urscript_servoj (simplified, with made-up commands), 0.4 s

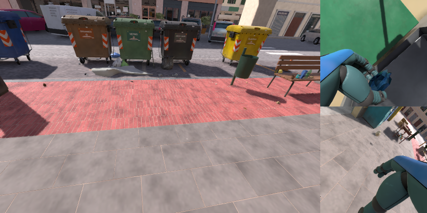R joints 29 59 -27 126 41 -85 52, 527 -224 1266, 0 0 -100, 100 0 0, 96, tips 15 -12 123, 21 106 124, 4 106 125. L joints -43 12 16 108 -43 -61 96, 138 590 1008, 0 42 -91, 0 -91 -42, 33, tips 15 -21 124, 21 -70 125, 4 -68 125. Torso joints 929. Base. Camera 2285 -1346 1512, -17 -81 -56, -98 17 5
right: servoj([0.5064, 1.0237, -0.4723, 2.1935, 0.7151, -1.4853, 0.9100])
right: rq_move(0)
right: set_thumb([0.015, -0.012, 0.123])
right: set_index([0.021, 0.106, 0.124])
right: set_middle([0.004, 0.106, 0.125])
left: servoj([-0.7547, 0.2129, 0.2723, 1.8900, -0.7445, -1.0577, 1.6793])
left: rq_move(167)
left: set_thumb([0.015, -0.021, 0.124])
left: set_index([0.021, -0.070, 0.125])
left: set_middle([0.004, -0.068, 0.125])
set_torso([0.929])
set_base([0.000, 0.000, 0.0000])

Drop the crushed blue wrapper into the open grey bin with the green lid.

left: rq_move(0)
left: set_thumb([0.016, 0.033, 0.110])
left: set_index([0.021, -0.127, 0.109])
left: set_middle([0.004, -0.129, 0.109])
